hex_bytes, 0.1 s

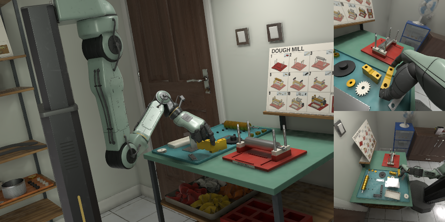R 92 469 1543, 28 93 25, 65 0 -76, 52, tips 19 7 149, 20 104 150, 8 52 77, -13 50 69. Base. Camera 1300, -3 20 98, 99 16 0

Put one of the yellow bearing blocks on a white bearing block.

8718197148158037CBADE8008008008008008008008008008008087F2800800800
